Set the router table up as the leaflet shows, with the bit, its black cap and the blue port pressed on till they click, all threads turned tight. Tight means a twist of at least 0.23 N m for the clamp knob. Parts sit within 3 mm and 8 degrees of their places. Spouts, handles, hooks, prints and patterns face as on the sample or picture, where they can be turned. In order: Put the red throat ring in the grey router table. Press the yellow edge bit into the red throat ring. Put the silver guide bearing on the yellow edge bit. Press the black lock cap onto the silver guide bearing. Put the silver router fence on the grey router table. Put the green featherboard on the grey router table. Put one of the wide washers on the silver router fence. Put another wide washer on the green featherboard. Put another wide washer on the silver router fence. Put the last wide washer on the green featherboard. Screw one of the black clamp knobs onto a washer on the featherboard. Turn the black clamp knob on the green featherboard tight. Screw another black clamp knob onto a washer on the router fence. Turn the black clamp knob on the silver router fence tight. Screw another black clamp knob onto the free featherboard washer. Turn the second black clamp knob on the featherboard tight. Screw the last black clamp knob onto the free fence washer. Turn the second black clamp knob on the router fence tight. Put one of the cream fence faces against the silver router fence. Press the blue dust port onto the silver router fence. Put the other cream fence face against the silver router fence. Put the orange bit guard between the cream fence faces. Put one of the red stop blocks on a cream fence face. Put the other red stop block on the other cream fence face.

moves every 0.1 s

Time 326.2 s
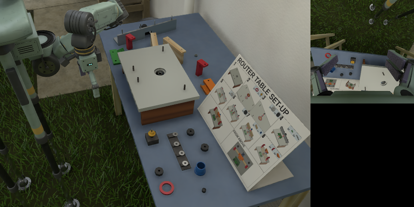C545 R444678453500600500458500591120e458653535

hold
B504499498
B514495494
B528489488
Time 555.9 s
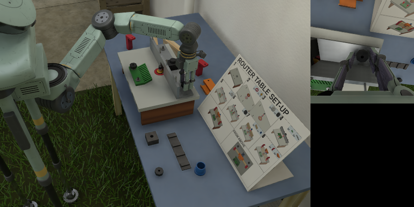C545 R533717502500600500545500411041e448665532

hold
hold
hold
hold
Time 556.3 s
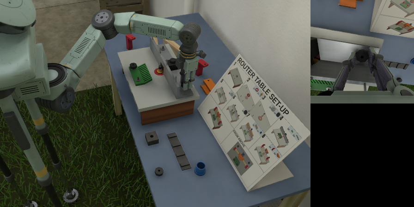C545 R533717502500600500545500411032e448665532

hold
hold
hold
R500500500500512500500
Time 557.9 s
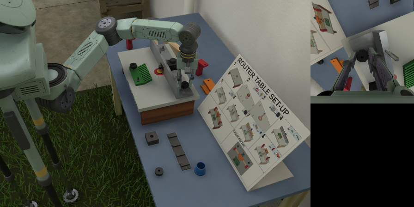C545 R533718501500600500401500512032e451675534

R500500500500524500500
R500500500500520500500
R500500500500520500500
R500500500500519500500
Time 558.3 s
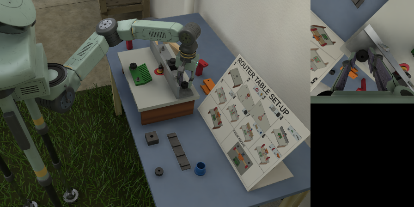C545 R533718501500600500408500540032e451676535

R500500500500519500500
R501500500500519500500
R501500500500519500500e498496500
R501500500500517500500e498492499
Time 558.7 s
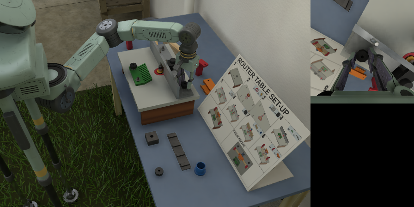C545 R533718501500600500425500566032e451677535

R500500500500512500500e497491499
R500500500500509500500
R500500500500498500500e501502500
hold
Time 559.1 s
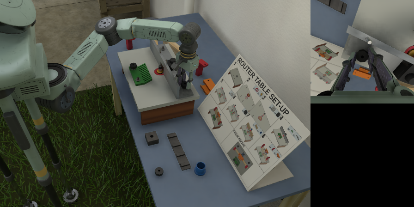C545 R533718501500600500431500573032e451675534

hold
hold
hold
R500500500500500500511
hold
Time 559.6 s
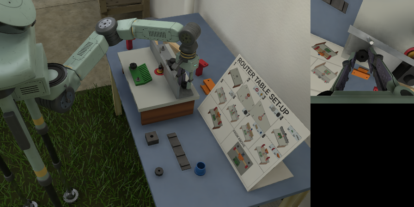C545 R533718501500600500430500571034e451675534

hold
hold
hold
hold
R500495500
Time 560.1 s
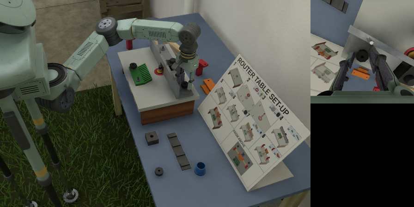C545 R533717502500600500430500571042e451675534

R500488500
R500477500
R500468500
R500458499
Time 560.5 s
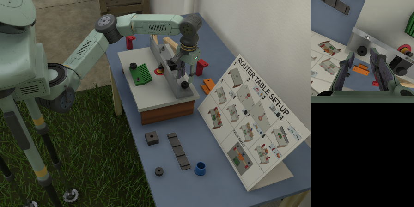C545 R533707501500600500430500571042e451671533

R499453496500498500500
R494461482500492500500
R489477466500487500500
R486493457500483500500
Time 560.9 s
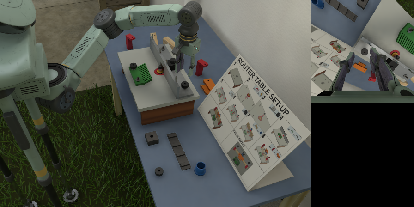C545 R530693492500600500421500561042e452662528

R485503453500481500500
R485513453500481500500
R485519453499481501500
R486524455499482501500
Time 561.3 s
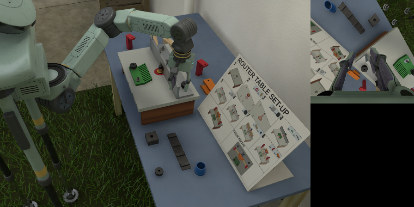C545 R524697474500600500408500540042e453659526

R486528456499483500500
R486531456499483500500e515511495
R486532456499482500500e519513493
R486531457500482500500e519510490
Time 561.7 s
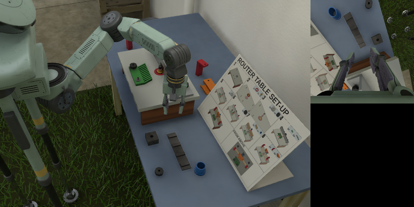C545 R518711453500600500401500512042e459662523

R486530458500483500500e522516489
R486530457499483500500e523516486
R487531457499483500500e521509483
R486530458500483500500
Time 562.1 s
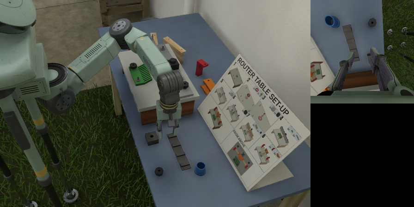C545 R512724435500600500401500487042e468666516

R486529459500483500500
R488527463499485500500e523516479
R489524467499487500500e522522482
R491522472499489500500
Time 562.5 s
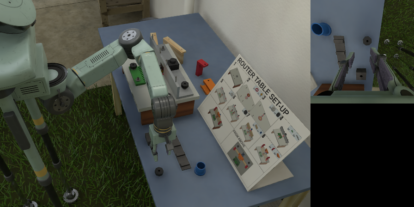C545 R507734421500600500405500468042e478671507

R493519479500491500500
R495517485499494500500
R498514491499496499500
R499509495
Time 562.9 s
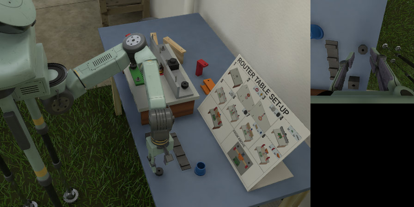C545 R505742414500600500409500458042e482674502

R499505498
hold
R500501500
hold
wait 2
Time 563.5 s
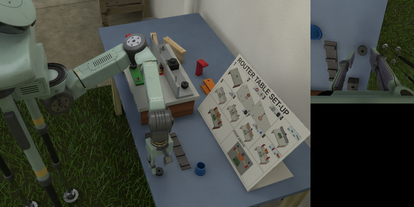C545 R505743414501600500409500458042e482674501

R501504499500499501500
R501510499500498501500
R501514499
R500516499500499500500
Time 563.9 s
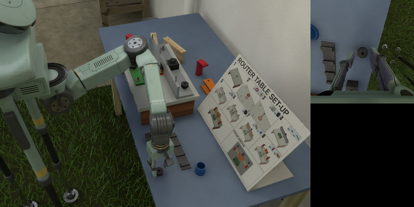C545 R505747413500600500410500457042e483676501

R500514499
R500511500
R500506500
R500503500
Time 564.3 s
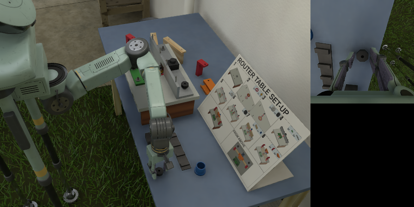C545 R505752413500600500410500456043e484678500

R500501500
hold
R500500501501500500479
hold
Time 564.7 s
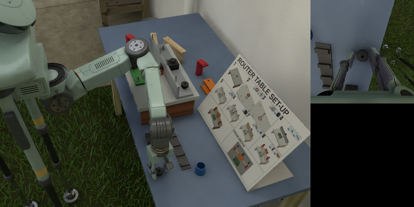C545 R505752413500600500410500456040e484678500

R501500500500500500500
hold
hold
hold
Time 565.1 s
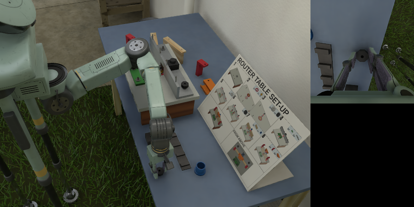C545 R505752413500600500410500456031e484678500

hold
hold
hold
hold
R499494500
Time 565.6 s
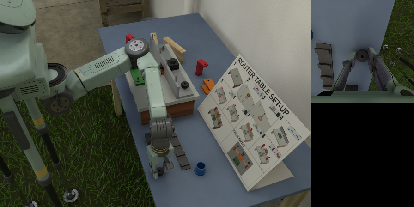C545 R505752413500600500410500456031e484678500

R499488502500499500500
R498480509500495500500
R495476518500491500500
R492473527500487500500
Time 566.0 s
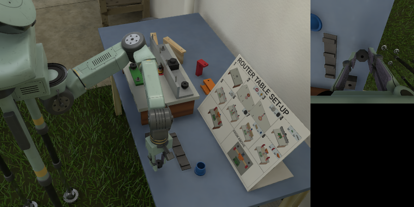C545 R504743419500600500415500448031e480674504

R490475534500484501500
R490477537500482501500
R490479538500481501500
R490479539501480500500e471499531
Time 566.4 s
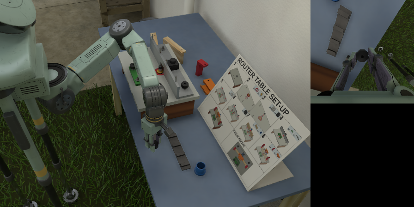C545 R500734432500600499429499430031e468667517

R490479538501481500500e473508530
R490480537501482501500e471503527
R490479538500481501500
R490478539500481500500
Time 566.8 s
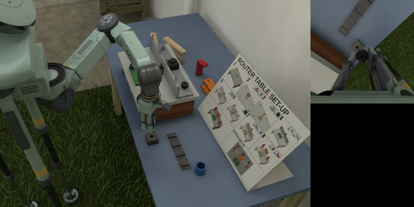C545 R495724451500600499455499411031e454668530

R490481538501482500500
R490483537501481501500
R490484538500481501500
R490486538500481500500
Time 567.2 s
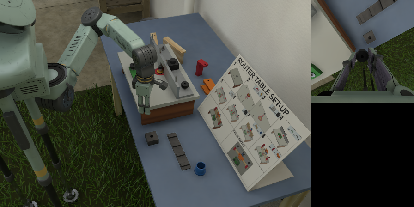C545 R491716467500600499481499402031e438665537

R489489539500481500500
R489491538501481501500
R490492538501481501500
R490492537500482500500
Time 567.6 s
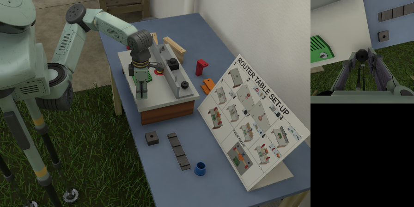C545 R486712483500600500509500400031e421664542

R490492538500481500500
R490493538501481500500
R491493537501482500500
R491494533500484500500e475503501
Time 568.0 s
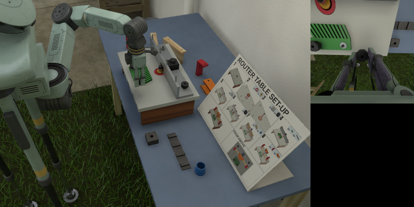C545 R482709499501600500535499406031e406664543

R492495530500485501500
R493498526501487500500
R494499521501490500500
R495502516500492500500
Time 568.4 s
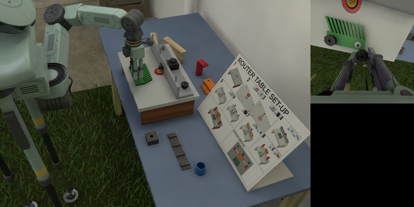C545 R479708509500600500551500414031e397665543

R497505512500494500500
R499505507
R499504503501499500500
R500502501
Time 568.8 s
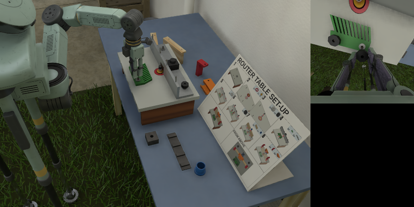C545 R478710512500600500555500416031e395666543

R500501500500499500500
hold
hold
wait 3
R503501502
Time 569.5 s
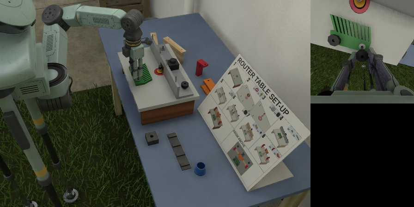C545 R478710512500600500556500417031e395666543

R506502504500501500500
R507504504
R505505504
R503503502500500500500
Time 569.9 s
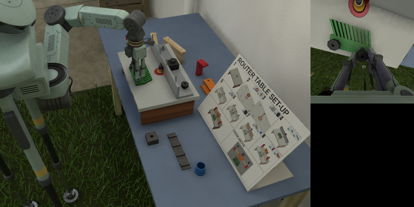C545 R481712514500600500555500416031e397667544

R501502501
hold
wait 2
R500501500
R500503500
